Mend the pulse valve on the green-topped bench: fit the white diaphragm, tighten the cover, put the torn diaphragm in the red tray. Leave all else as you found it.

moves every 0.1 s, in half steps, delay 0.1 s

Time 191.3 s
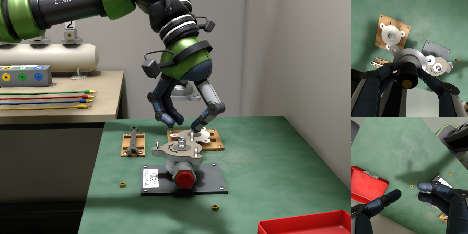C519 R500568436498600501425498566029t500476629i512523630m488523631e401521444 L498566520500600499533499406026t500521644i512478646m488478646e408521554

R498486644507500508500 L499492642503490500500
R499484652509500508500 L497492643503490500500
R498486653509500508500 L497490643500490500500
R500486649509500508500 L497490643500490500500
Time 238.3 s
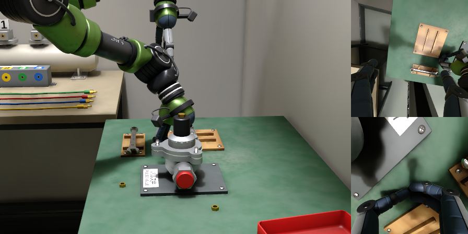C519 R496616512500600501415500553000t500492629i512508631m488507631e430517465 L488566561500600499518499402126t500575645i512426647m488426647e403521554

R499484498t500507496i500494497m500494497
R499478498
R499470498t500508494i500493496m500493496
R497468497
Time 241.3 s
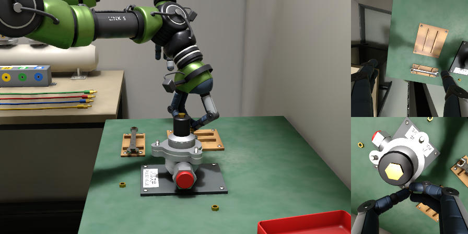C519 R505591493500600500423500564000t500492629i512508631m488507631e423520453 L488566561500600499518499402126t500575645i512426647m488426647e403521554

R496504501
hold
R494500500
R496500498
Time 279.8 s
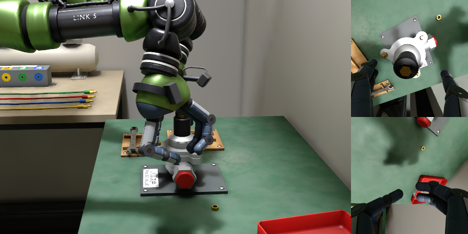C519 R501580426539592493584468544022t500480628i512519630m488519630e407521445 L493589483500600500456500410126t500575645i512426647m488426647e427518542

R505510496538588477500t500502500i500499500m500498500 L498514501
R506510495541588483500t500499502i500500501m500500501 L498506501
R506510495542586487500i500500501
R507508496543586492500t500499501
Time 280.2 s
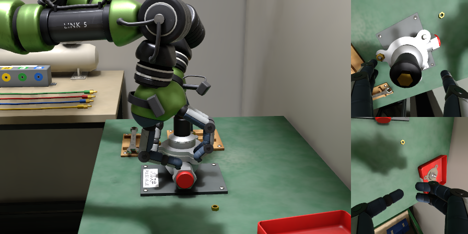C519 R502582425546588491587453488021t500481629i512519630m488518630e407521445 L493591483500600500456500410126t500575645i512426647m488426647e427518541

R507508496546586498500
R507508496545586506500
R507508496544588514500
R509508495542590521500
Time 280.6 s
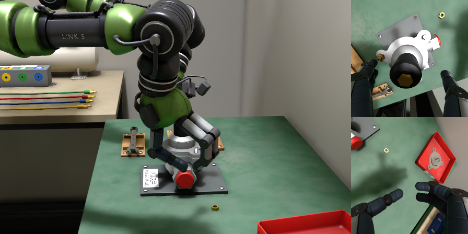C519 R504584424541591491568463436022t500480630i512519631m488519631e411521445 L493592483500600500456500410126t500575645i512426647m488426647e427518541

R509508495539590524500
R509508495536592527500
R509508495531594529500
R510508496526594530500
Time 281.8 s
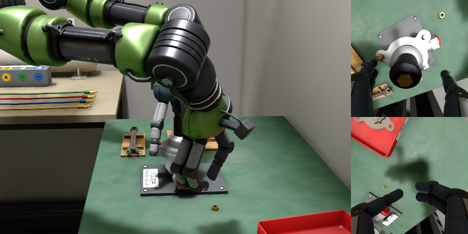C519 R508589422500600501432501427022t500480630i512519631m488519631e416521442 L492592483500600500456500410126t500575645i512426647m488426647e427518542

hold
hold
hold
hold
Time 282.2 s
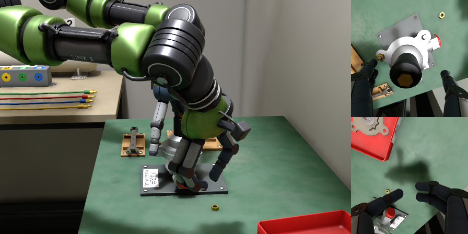C519 R508589422500600500428500431022t500480630i512519631m488519631e416521443 L493592483500600500456500410126t500575645i512426647m488426647e427518541

hold
hold
R497498503 L497498503
L498498504
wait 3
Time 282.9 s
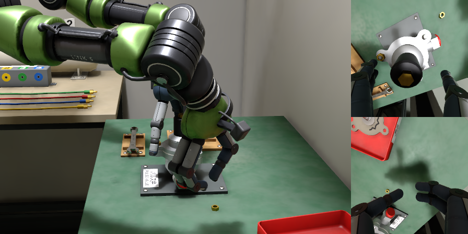C519 R508589422500600500428500431022t500480630i512519631m488519631e416521443 L493591483500600500456500410126t500575645i512426647m488426647e427518542

L489502491
L483504480
L489504478
L503502482
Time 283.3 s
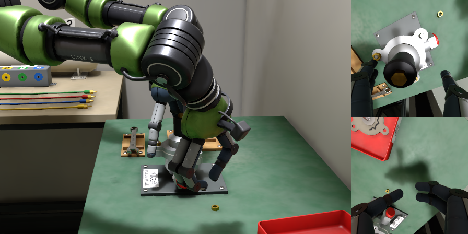C519 R508589422500600500428500431022t500480630i512519631m488519631e416521443 L491592481500600500456500410126t500575645i512425647m488426647e426518541

L514500488i500501500
L518500490
L522500489i500504501
L525498486
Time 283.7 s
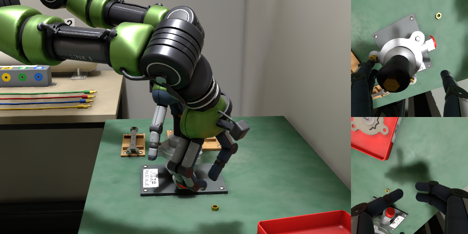C519 R508589423500600500428501431022t500480630i512519631m488519631e416521443 L493592480500600500458500409126t500575645i512420644m488426647e429517539

L527498485i500509504
L521498484i500512505
R496498498 L518498487i500513505
L516498488i500512505m500502500
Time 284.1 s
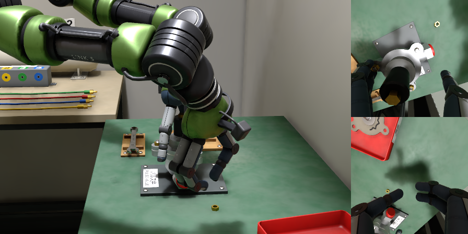C519 R508589422500600500428500431022t500480630i512519631m488519631e416521443 L497592478500600501457501410126t500575645i512423645m488422645e433515537

L521498487i500511504m500505501
L522498486
L524498485m500510504
L521498487i500496499m500513505
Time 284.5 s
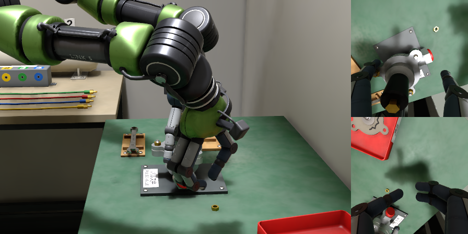C519 R508589423500600500428500431022t500480630i512519631m488519631e416521443 L501592476500600500457500410126t500575645i512433649m488418643e437513535

L515500505i500493498m500514506
L507500526m500512505
L484500540
L461500544i500498499
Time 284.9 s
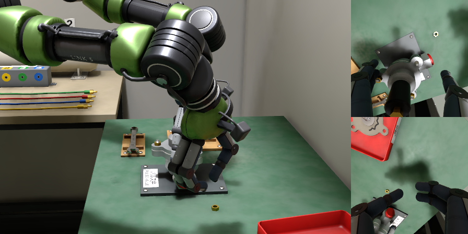C519 R508589422500600500428501431022t500480630i512519631m488519631e415521443 L503592478501600500456500410126t500575645i512427647m488432648e438513535

L438504541m500501501
L430504532m500502501
L440502510m500501501
L460500487m500496498
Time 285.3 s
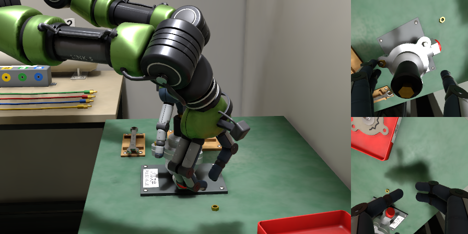C519 R508589422500600500428500431022t500480630i512519631m488519631e415521443 L493592483501600500456500410126t500575645i512426646m488432649e427517541

L484498479m500495498
L506498482
L516498488m500497499
L519500491i500503501
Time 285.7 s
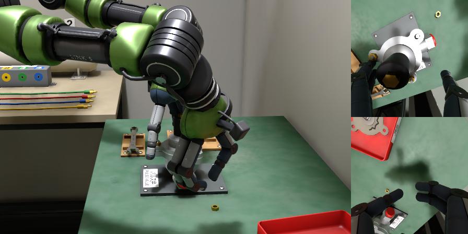C519 R508589422500600500428501431022t500480630i512519631m488519631e416521443 L492592480500600500457500410126t500575645i512423645m488427647e427517540

L522498489i500504502
L525498486i500506503
L524498485i500509504
L521498484i500512505
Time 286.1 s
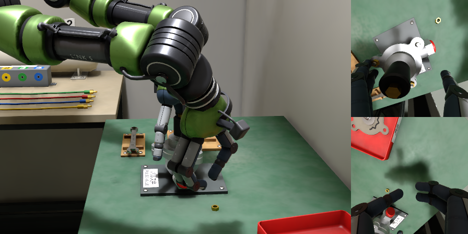C519 R508589423500600500428500431022t500480630i512519631m488519631e416521443 L496592479500600500457500410126t500575645i512419643m488426647e431516538

L518498487i500513506
L516500488i500513505
L519500489
L522498486i500510503m500506502
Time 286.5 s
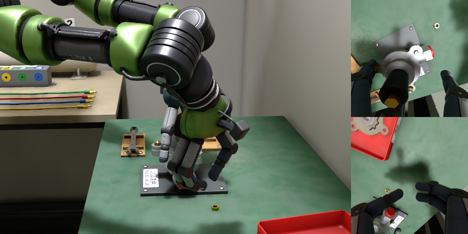C519 R507589422500600500428501431022t500480630i512519631m488519631e415521443 L498592477500600501458501409126t500575645i512428647m488419644e434514536

L524498485m500510504
L522498489i500497499m500513505
L518500506i500493498m500514506
L508500525m500512505
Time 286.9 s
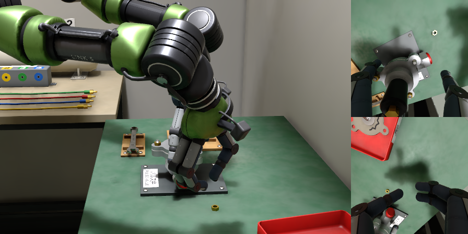C519 R508589422500600500428500431022t500480630i512519631m488519631e415521443 L503592475500600500456500410126t500575645i512430648m488425646e439512534

L486500539m500509503
L460500543i500498499
L438502541498500501500m500503501
L428504533m500502501
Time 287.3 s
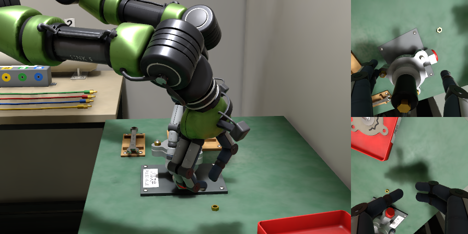C519 R508589422500600500428501431022t500480630i512519631m488519631e415521443 L499592481501600500456500410126t500575645i512426647m488430648e433515538

L440502510m500500501
L460500487m500495499
L486498478m500495498
L506498482m500496498
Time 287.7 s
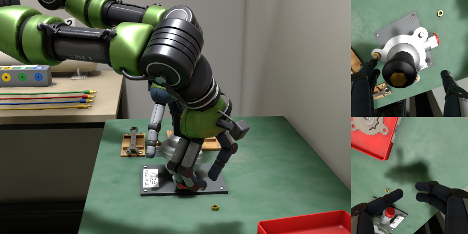C519 R507589422500600500428501431022t500480630i512519631m488519631e415521443 L491592481500600500456500410126t500575645i512425646m488428648e426518541

L515498487
L518500490i500503501
L522500489
L526498488i500506503
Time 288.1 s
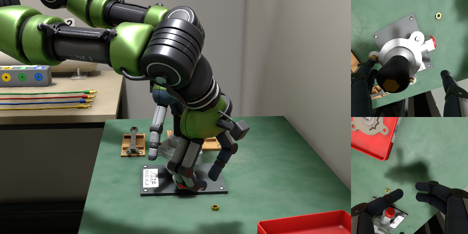C519 R507589423500600500428500431022t500480630i512519631m488519631e416521443 L493593480500600500458500409126t500575645i512420644m488426647e429517539

L527498485i500509504
L521498484i500512505
L518498487i500513505
L516500488i500512505
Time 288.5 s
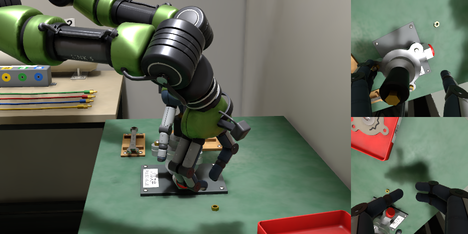C519 R508589422500600500428500431022t500480630i512519631m488519631e416521443 L497592478500600500457500410126t500575645i512423645m488423645e433515537

L519498489i500511504m500504502
L522498486m500507503
L522498486i500506502m500510504
L522498489i500497499m500513505
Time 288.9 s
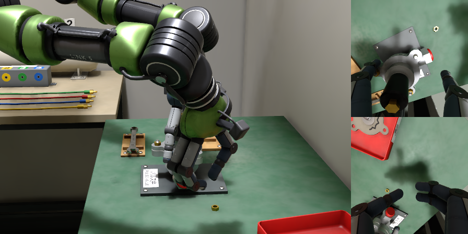C519 R508589423500600500428500431022t500480630i512519631m488519631e416521443 L501592476500600500457500410126t500575645i512433649m488418643e437513535

L517500507i500493498m500514506
L513500524m500512505
L505500527m500509503
Li500498499
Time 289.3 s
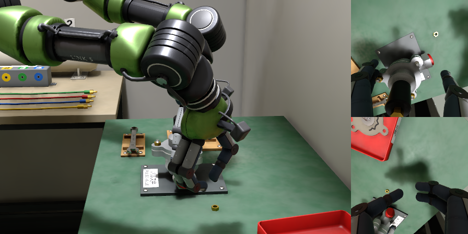C519 R508589422500600500428501431022t500480630i512519631m488519631e415521443 L504592477500600500456500410126t500575645i512427647m488430648e439512535

Lm500503501
Lm500501501
Lm500499501
Lm500499500
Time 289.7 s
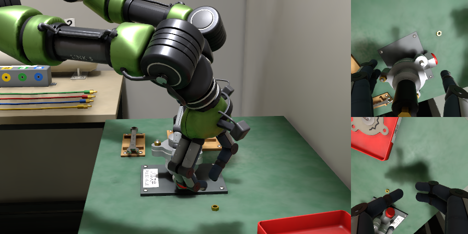C519 R508589422500600500428500431022t500480630i512519631m488519631e415521443 L504592478500600500456500410126t500575645i512426647m488430648e439513535

L487498509m500499500
L467498520m500499499
L448500529m500499499
L433502532m500500499
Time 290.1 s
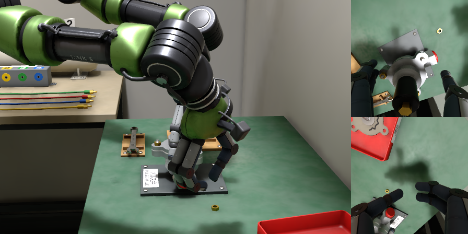C519 R508589422500600500428500431022t500480630i512519631m488519631e415521443 L500592481500600500456500410126t500575645i512426647m488427647e434515538

L436500518
L451498498m500498499
L474498483
L496500480
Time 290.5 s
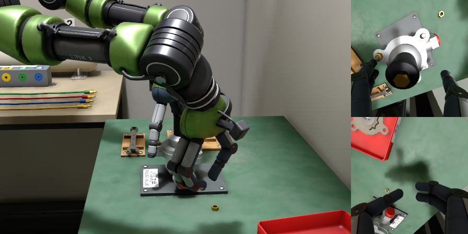C519 R507589422500600500428501431022t500480630i512519631m488519631e415521443 L491592482500600500456500410126t500575645i512426646m488427647e426518541

L511500485
L518498487
L521498490i500504501
L524498487i500505502
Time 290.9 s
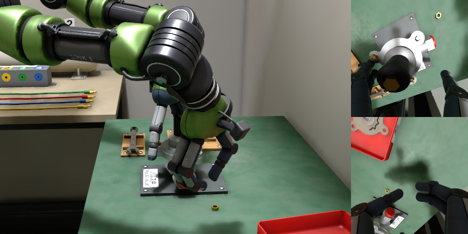C519 R508589422500600500428500431022t500480630i512519631m488519631e416521443 L493592480500600500458500409126t500575645i512420644m488426646e429517540

L525498486i500508503
L522498486i500511505
L519498486i500513505
L518498487i500513505
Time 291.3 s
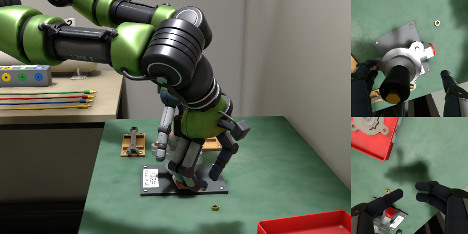C519 R508589422500600500428500431022t500480630i512519631m488519631e416521443 L497592478500600500457500410126t500575645i512422645m488424645e433515537

L518500487i500511504m500502501
L521498487i500510504m500505502
L522498486m500508504
L522498486i500500501m500511505
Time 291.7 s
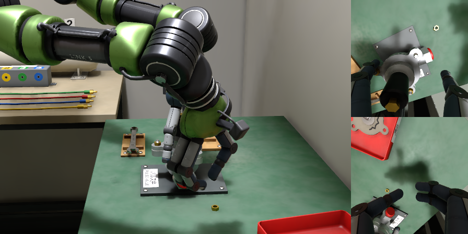C519 R508589423500600500428500431022t500480630i512519631m488519631e416521443 L500592476500600500457500410126t500575645i512433649m488418643e436513535

L520498496i500494498m500513506
L514500517m500513505
L498500534i500495498m500511504
L473500542m500508503
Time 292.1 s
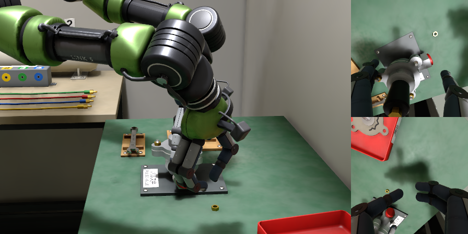C519 R508589422500600500428501431022t500480630i512519631m488519631e415521443 L503592477500600500456500410126t500575645i512428647m488429647e438513535

L448502540
L431502536m500504502
L433502521
L451500498m500497499
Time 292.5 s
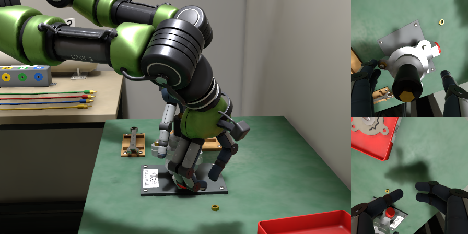C519 R508589422500600500428500431022t500480630i512519631m488519631e415521443 L494592483500600500456500410126t500575645i512426647m488432649e428517541

L474500483m500494498
L496500480
L511498485m500496498
L518498487
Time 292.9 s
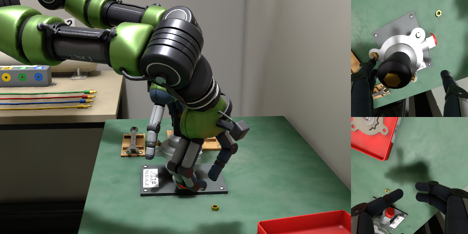C519 R508589422500600500428501431022t500480630i512519631m488519631e416521443 L491592480500600500457500410126t500575645i512423645m488427647e427517540

L521498490i500504501
L524498487i500506502
L524498487i500509504
L522498486i500511505
